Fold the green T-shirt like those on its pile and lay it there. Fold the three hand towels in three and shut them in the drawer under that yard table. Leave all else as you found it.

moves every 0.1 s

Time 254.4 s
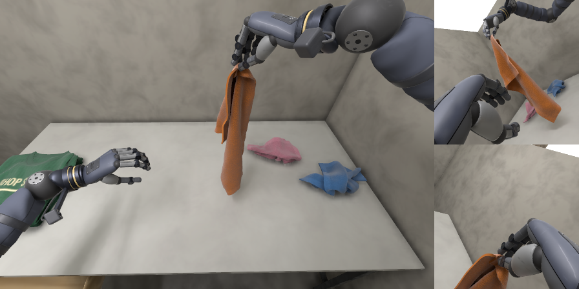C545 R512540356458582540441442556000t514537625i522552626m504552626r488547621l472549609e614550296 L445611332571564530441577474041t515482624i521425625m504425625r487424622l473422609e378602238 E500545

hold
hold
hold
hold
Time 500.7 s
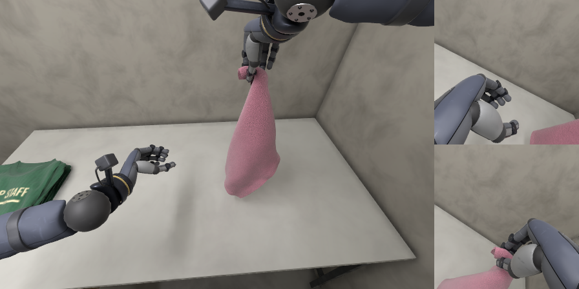C545 R518545354499597524492476597002t516534625i522550626m505551627r487547622l472549609e598506290 L465601337576542549554500416035t515478624i521428625m504427625r488427622l472425610e370580258 E500545

hold
hold
hold
hold
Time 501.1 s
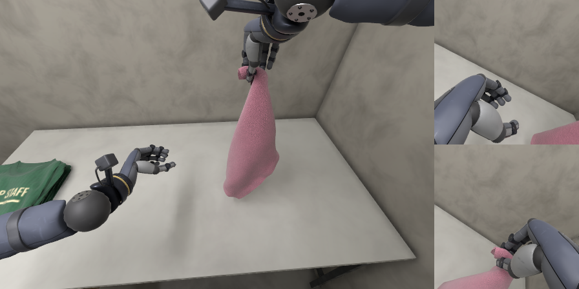C545 R518545354499597524492476597002t516534625i522550626m505551627r487547622l472549609e598506290 L465601337576542549554500416035t515478624i521428625m504427625r488427622l472425610e370580258 E500545

hold
hold
hold
hold
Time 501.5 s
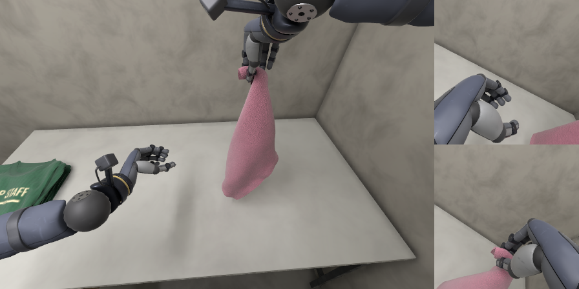C545 R518545354499597524492476597002t516534625i522550626m505551627r487547622l472549609e598506290 L465601337576542549554500416035t515478624i521428625m504427625r488427622l472425610e370580258 E500545

hold
hold
hold
hold
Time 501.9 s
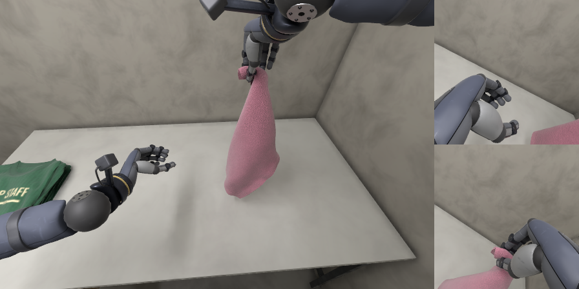C545 R518545354499597524492476597002t516534625i522550626m505551627r487547622l472549609e598506290 L465601337576542549554500416035t515478624i521428625m504427625r488427622l472425610e370580258 E500545

hold
hold
hold
hold
